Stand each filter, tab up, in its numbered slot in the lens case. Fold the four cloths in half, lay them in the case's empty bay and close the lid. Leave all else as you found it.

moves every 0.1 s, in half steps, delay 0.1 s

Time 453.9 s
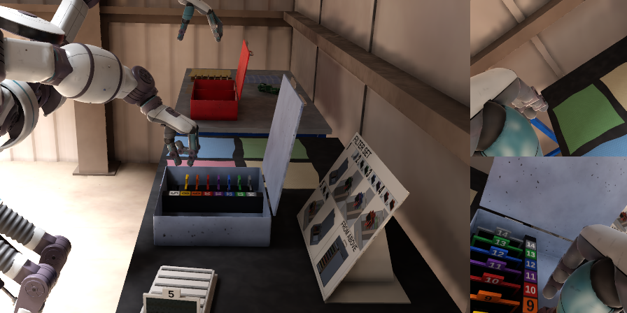C520 R470630601508600499593492463005t521540653i524576655m509554593e364548529 L470562762501600500400501496119t521513652i530370654m506370654e346527821

R503496406500528502500e465528472
R505498406498528500500e469528474
R505498408498528500500e472526479
R507498406498528502500e478526481
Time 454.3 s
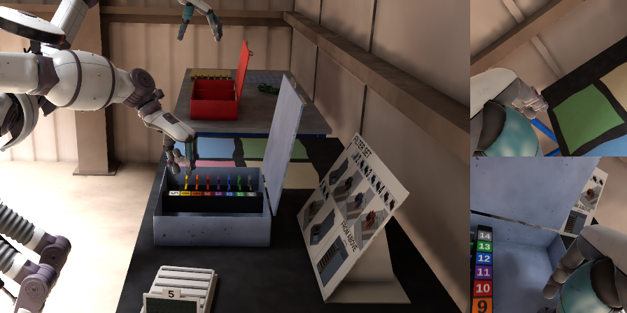C520 R470630582507600498583493445005t521540653i524576655m509554593e357555523 L470561762501600500400501496119t521513652i530370654m506370654e346528821

R505498406498528502500
R505496406498528500500
R505496406498528500500
R506498404498528500500
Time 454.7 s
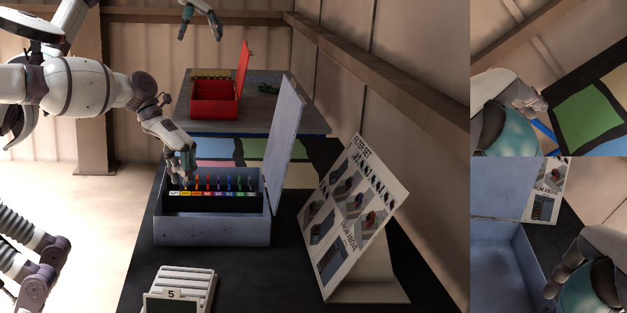C520 R471629562506600497571494430005t521540653i524576655m509554593e352561519 L470561762501600500400501496119t521513652i530370654m506370654e346528821

R507498406500528502500
R507498406500528502500e489518491
R505496406498528500500e493516493
R506498404498528500500e495514493
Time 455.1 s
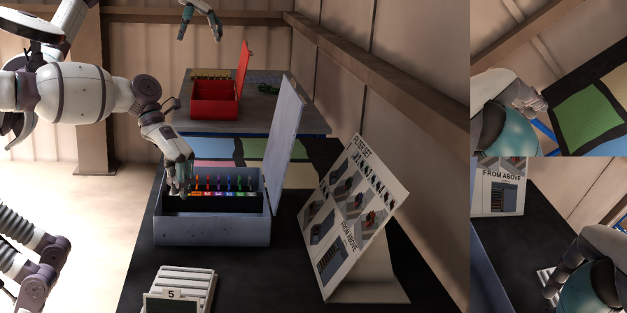C520 R472629542505600497556495417005t521540653i524576655m509554593e349566516 L470562762501600500400501496119t521513652i530370654m506370654e346528821

R506496404498528500500e498510496
R506498404498528502500
R505498406498528502500
R507496406498528500500
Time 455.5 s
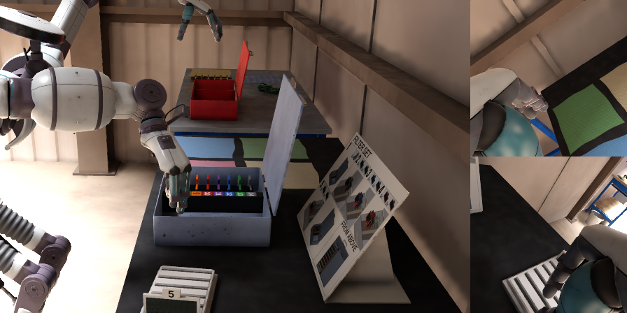C520 R472628523504600497538495408005t521540653i524576655m509554593e349567516 L470561762501600500400501496119t521513652i530370654m506370654e346527821

R505496406498528500500
R506496404498526500500e514498504
R506498404498526500500e517496506
R506498404500528500500e521492509
